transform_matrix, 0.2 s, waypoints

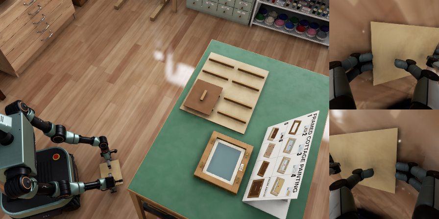R 465 -80 12, 1 34 -94, -2 -94 -34, 43, tips 0 -29 130, 12 30 131, -12 30 131. L 472 71 13, 0 -33 -94, -2 -94 33, 42, tips 0 30 129, 12 -30 131, -12 -30 131. Base. Camera 666 -924 2153, 13 53 -84, 96 -27 -2
right matrix: 1.000 -0.018 0.005 0.465 -0.019 -0.941 0.337 -0.080 -0.001 -0.337 -0.942 0.012; gripper: 0.043; thumb: 0.000 -0.029 0.130; index: 0.012 0.030 0.131; middle: -0.012 0.030 0.131
left matrix: 1.000 -0.018 -0.005 0.472 -0.018 -0.942 -0.334 0.071 0.001 0.334 -0.942 0.013; gripper: 0.042; thumb: 0.000 0.030 0.129; index: 0.012 -0.030 0.131; middle: -0.012 -0.030 0.131
base: 0.000 0.000 0.000

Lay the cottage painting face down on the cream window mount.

right matrix: 1.000 -0.018 0.005 0.466 -0.018 -0.939 0.343 -0.077 -0.001 -0.343 -0.939 0.021; gripper: 0.028; thumb: 0.000 -0.029 0.129; index: 0.012 0.025 0.130; middle: -0.012 0.025 0.131
left matrix: 1.000 -0.019 -0.006 0.473 -0.020 -0.941 -0.339 0.067 0.001 0.339 -0.941 0.021; gripper: 0.027; thumb: 0.000 0.029 0.129; index: 0.012 -0.025 0.130; middle: -0.012 -0.026 0.130
